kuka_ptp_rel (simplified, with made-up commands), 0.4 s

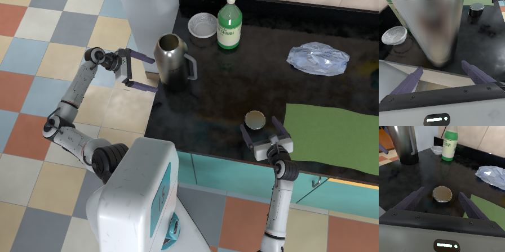R joints 40 0 -42 78 -125 56 -32, 552 172 89, 28 80 -52, 94 -33 0, 112. L joints 137 128 -124 86 -77 73 -65, 341 600 68, 64 -31 -71, -44 -90 0, 128. Torso joints 349. Camera 128 -137 1279, 16 35 -92, 83 -55 -6

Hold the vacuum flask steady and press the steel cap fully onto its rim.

R: PTP_REL {A1 0.50, A2 -0.98, A3 -0.33, A4 -2.46, A5 -0.11, A6 -1.04, A7 -0.63}
